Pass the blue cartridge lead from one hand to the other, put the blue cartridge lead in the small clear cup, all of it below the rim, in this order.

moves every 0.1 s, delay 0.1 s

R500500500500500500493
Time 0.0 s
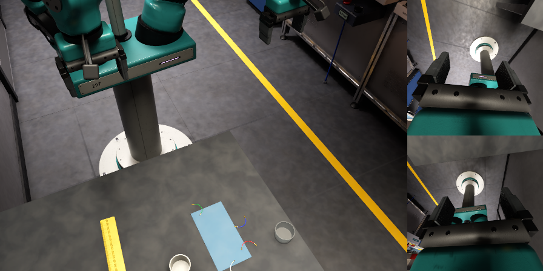C550 R447615384500600499413500451094 L550630447500600501412501452094

R505503498
R513507494499501500487
R525514488
R535521483498501499489
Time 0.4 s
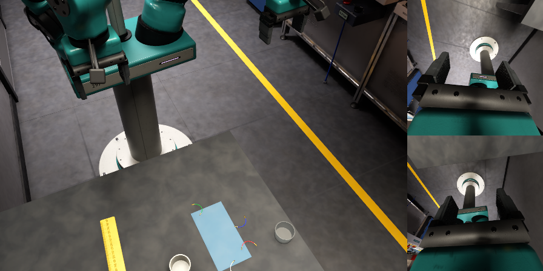C550 R451617382500600498412500452078 L550630448500600501412501452094

R543527479497502499500
R545528478497502499489
R548530477497502499500
R549530477496502498490
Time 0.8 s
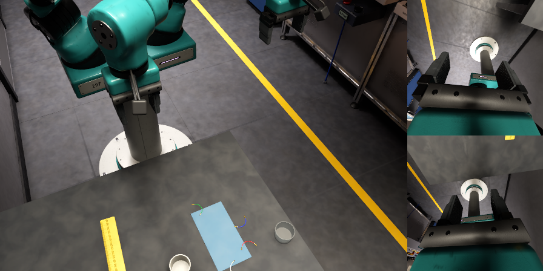C550 R469628373501600495411499454058 L550630447501600501412501452094

R548531477496502498500
R548531477496502498489
R547532478496503498500
R546532478496503498489
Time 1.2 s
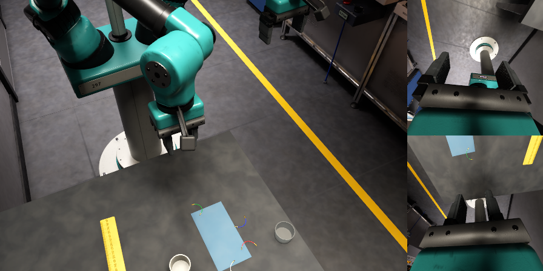C550 R490641362503599490409499458038 L550630447501600501412501452094

R546534477495503498500
R545535477495503497494
R544537477494503497500
R541537477494504497500
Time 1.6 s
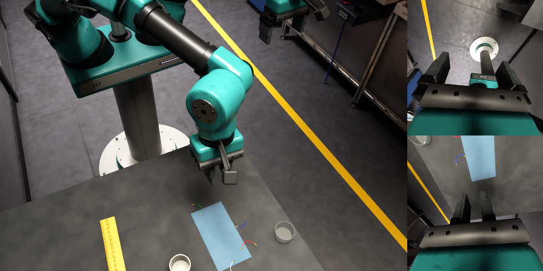C550 R510656352506598483408499462024 L550630447501600501412501452094

R533535481494504497500
R525532484494503497500
R516524489496502497500
R510518494498501498500
